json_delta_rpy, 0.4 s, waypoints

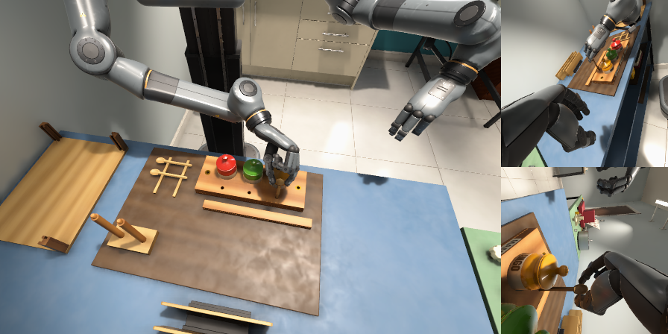R 489 243 134, 77 -5 -64, 25 94 23, 9, tips 17 29 124, 25 65 124, 6 44 68, -13 41 61. L 355 550 189, 0 1 -100, -72 70 1, 32, tips 17 -23 123, 26 -71 124, 6 -71 124, -13 -40 66. Base. Camera 785 184 631, -55 -2 -83, -4 100 0

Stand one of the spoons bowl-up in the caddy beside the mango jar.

{"right": {"position": {"x": 0.1, "y": -0.1, "z": 0.0}, "grip": 0.17, "thumb": {"thumb_x": -0.2, "thumb_y": -7.0, "thumb_z": 0.0}, "index": {"index_x": 0.1, "index_y": 5.6, "index_z": 0.0}, "middle": {"middle_x": 0.0, "middle_y": 0.0, "middle_z": 3.0}, "ring": {"ring_x": 0.0, "ring_y": -1.0, "ring_z": 2.0}}, "left": {"position": {"x": 0.0, "y": -0.2, "z": 0.1}, "thumb": {"thumb_x": 0.0, "thumb_y": 0.9, "thumb_z": 0.5}, "index": {"index_x": 0.4, "index_y": 0.1, "index_z": 0.0}, "middle": {"middle_x": 0.0, "middle_y": -0.1, "middle_z": 0.0}, "ring": {"ring_x": -0.2, "ring_y": -0.6, "ring_z": 0.2}}}
